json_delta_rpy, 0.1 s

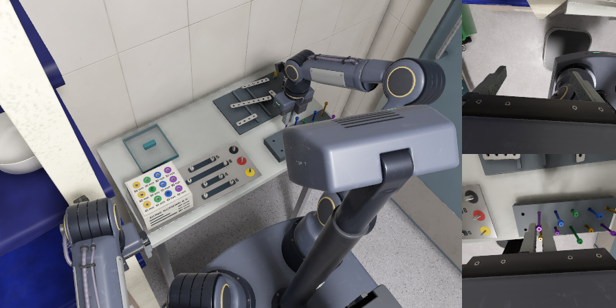R 413 -299 974, 0 0 -100, 3 -100 0, 9. L 191 312 1124, 0 0 -100, 0 -100 0, 110. Base. Camera -126 276 1944, 45 -31 -84, -52 -85 4

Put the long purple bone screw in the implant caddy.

{"right": {"position": {"x": -0.2, "y": 3.1, "z": 13.4}, "grip": 0.00}}
